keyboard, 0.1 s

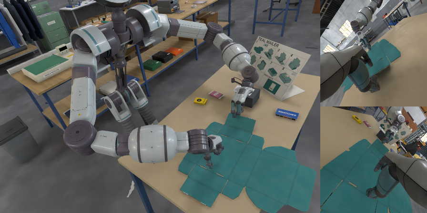R 124 812 625, 14 99 -8, 59 -2 81, 49, tips 22 11 153, 21 105 155, 9 55 93. L 308 819 899, -10 93 -35, 58 34 74, 22, tips 24 -29 133, 25 -88 135, 9 -54 90. Base. Camera 1673, -10 60 80, 99 17 0

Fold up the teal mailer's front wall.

R> f10 w1 L> z4
